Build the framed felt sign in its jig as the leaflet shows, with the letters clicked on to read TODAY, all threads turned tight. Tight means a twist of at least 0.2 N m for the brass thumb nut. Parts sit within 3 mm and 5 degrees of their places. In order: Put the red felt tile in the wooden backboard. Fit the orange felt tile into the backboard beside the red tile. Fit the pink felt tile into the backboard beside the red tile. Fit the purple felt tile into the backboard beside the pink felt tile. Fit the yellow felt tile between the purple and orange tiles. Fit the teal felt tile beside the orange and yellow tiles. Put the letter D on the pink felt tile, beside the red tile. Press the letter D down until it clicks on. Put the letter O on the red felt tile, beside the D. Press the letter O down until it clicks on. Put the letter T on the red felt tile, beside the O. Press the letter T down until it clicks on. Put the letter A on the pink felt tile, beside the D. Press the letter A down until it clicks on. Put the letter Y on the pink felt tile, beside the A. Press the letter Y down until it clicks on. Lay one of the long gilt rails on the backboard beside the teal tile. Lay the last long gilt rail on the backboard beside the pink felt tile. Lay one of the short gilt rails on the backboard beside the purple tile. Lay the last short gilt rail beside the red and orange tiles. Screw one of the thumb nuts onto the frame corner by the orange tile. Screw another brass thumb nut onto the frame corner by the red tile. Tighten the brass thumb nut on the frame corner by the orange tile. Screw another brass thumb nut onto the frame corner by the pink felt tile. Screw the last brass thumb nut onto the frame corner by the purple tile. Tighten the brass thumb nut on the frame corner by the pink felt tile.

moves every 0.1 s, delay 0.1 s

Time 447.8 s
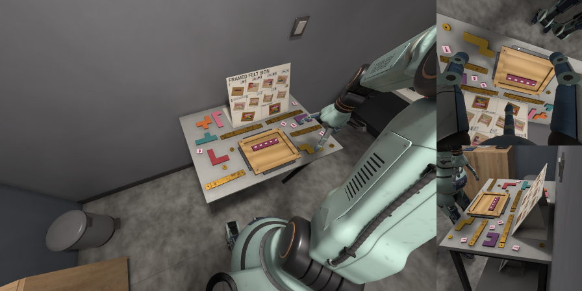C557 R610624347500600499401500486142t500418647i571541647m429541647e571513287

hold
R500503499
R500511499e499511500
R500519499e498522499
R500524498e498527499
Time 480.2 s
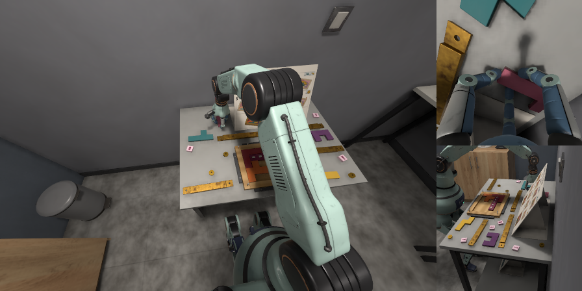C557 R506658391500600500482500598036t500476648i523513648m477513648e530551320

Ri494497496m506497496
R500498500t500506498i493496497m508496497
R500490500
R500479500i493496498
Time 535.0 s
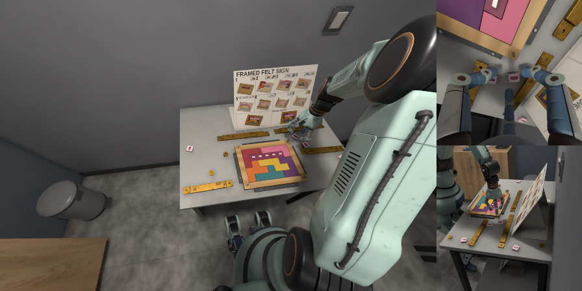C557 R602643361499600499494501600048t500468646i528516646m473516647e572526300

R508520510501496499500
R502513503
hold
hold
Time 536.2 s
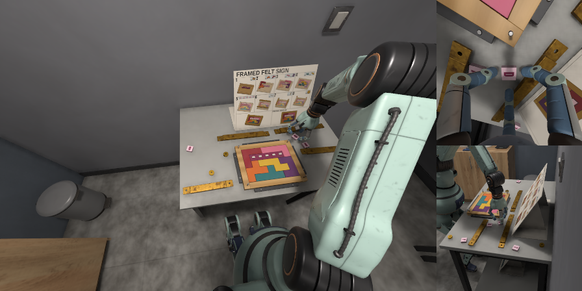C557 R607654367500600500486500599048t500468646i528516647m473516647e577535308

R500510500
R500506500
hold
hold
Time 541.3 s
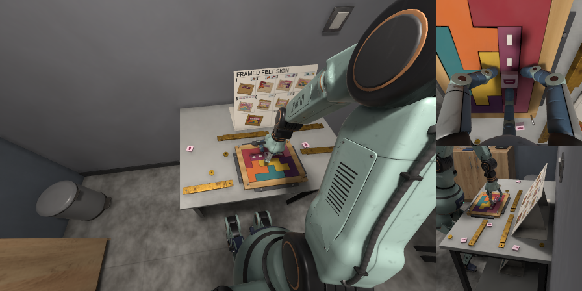C557 R562653336500600500538500593045t500468647i527516646m476514645e555516291

R501492500m490506503
R499491500m497502501
R491494499m505497499
R483498498m507496499
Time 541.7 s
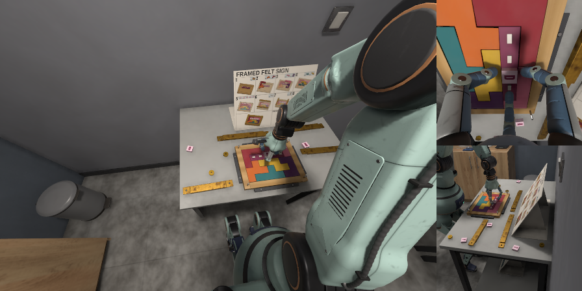C557 R561649336500600500538500593052t500468647i527516646m466520647e555514288

R482500498
R486501499
R492505499
R498509500
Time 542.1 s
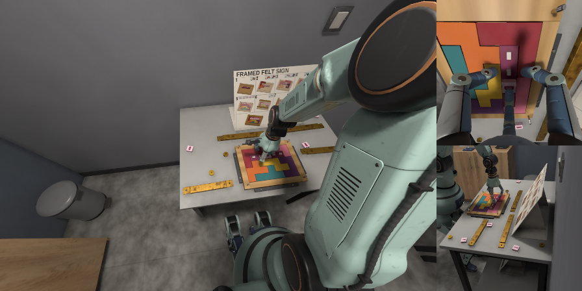C557 R554650336500600500538500593048t500468647i527516646m472516647e553514288

R500510500
R499510499
R499503499
R498496499m499501503
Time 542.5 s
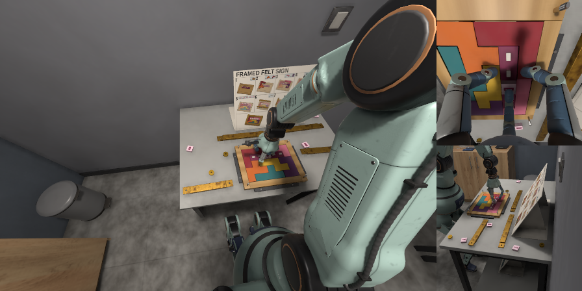C557 R554651336501600500538499593047t500468647i527516646m473515644e552515289

R499496499m499501503
Rm500500501
hold
hold
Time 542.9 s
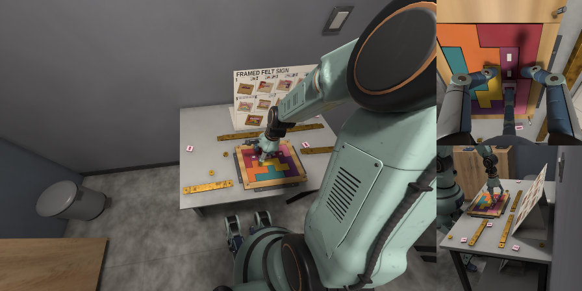C557 R554650335500600500538500593048t500468647i527516646m472516647e552514288

R495492501500499500500m500500499
R487485502500498500500
R472486505500495500500
R457490507500492500500
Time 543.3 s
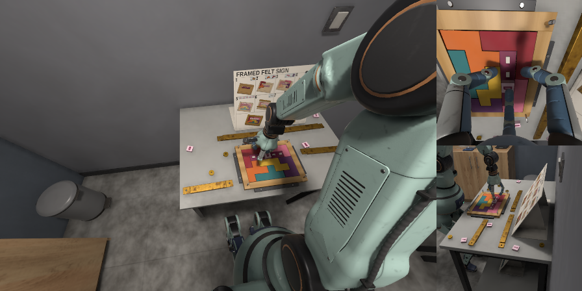C557 R550646336500600500536500593047t500468647i527516646m472516646e551513285

R448495509500489500500
R444498509500487501500
R443499509500487501500
R442500509500487501500
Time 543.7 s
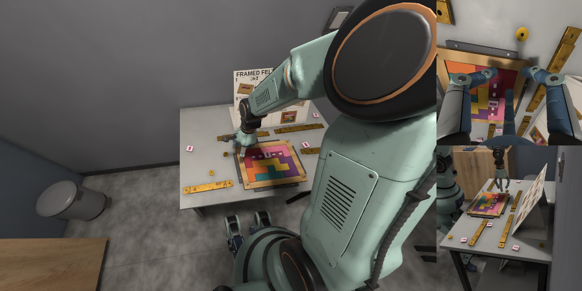C557 R524643341501600500517500599048t500468647i527516646m472516646e542514287

R442500509500486501500
R442500509500486501500
R443501509500487501500
R443501509500487501500
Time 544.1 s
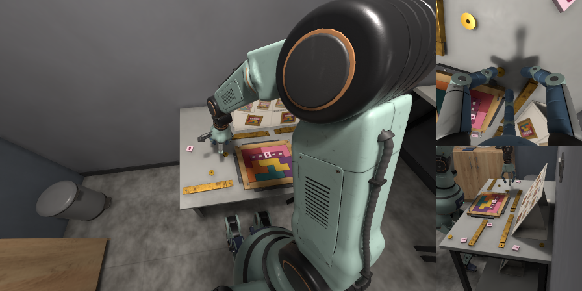C557 R502643344501600500498500600048t500468647i527516646m472516646e534518290

R444501509500487501500
R444502509500487501500
R448505508500488501500
R454509507500490501500
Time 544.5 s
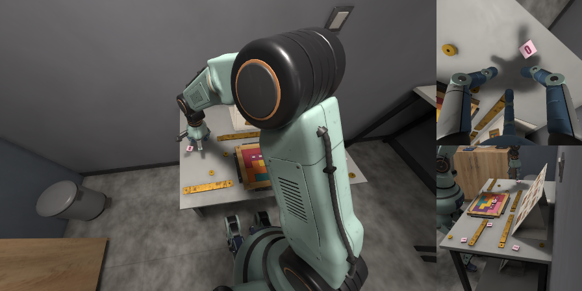C557 R474644349501600500477500597048t500468647i527516646m472516646e519529296

R469514505500494501500
R484516503500497501500
R495510502
R499503500
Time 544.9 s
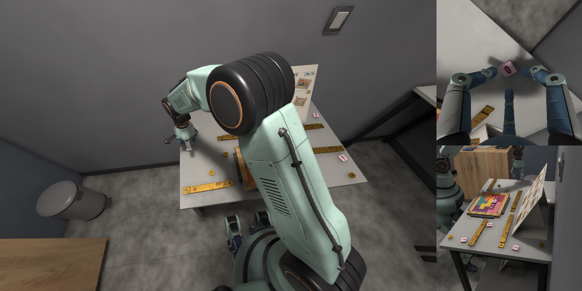C557 R466650350500600499471501596048t500468647i527516646m472516646e514535299

hold
hold
R501505498501498500500
R502510497501497500500
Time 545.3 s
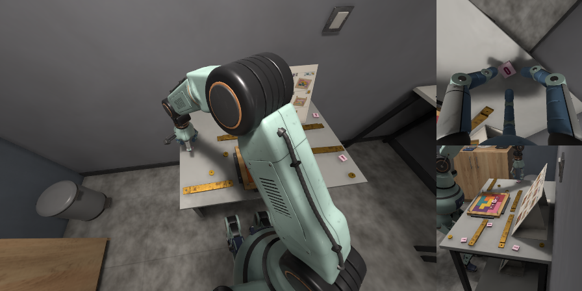C557 R465650350500600500471500596048t500468647i527516646m472516646e513535300

R501513497
R500514499
R500513499
R500510500
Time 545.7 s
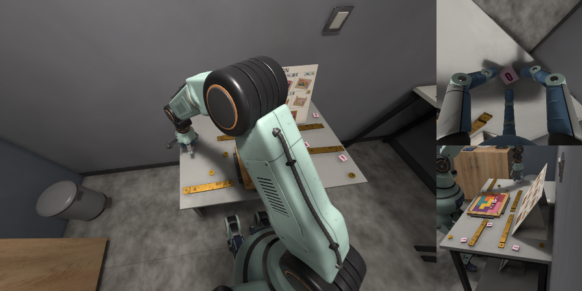C557 R466656349500600500468500595048t500468647i527516646m472516646e512537301

R501506500
hold
hold
hold
Rt500512500i490494500m510494500
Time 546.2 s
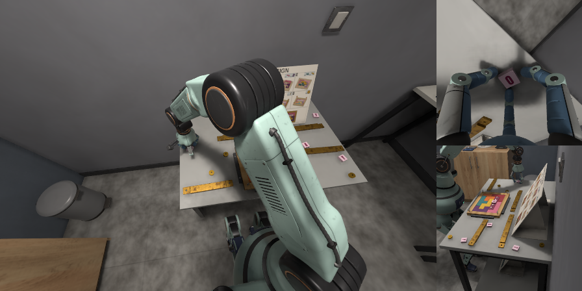C557 R466658349500600500469500595048t500468647i527516646m472516646e512538301

hold
Rt500512500i490494500m510494500
Rt500501499i499500499m502499499
Rt500504497i496498497m506496496
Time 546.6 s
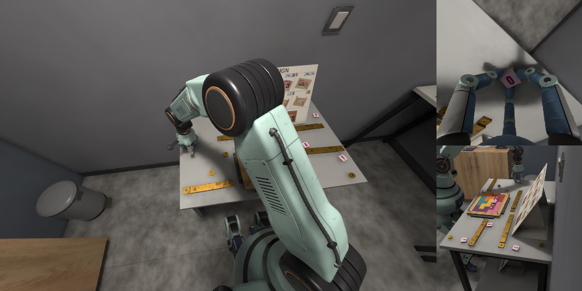C557 R466658349500600500469499595032t500477648i520511647m478513648e512538301

Rt500506496i494496496m508494495
R500495500
R500486500t500506498i495497498m507494497
R507477498500499500500
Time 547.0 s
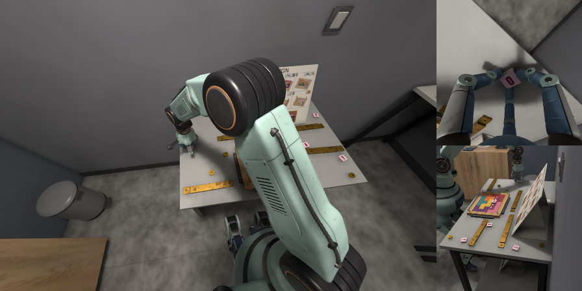C557 R466656349500600501469499595031t500477646i519511646m479513646e512538301

R520469497499497500500i495498498
R536470495500496500500m506494497
R549481493500495500500t500507498i494497498m507493497
R556490492499494499500t500508497i493496497m509493496
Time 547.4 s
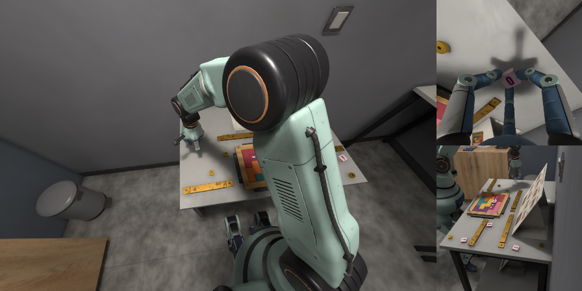C557 R480644347499600501463499593031t500477646i519511646m479513646e523525295

R560496491499494499500t500509497i492496497m510492496
R561500491500493499500
R561501491500493499500m510492495
R560500491500494499500
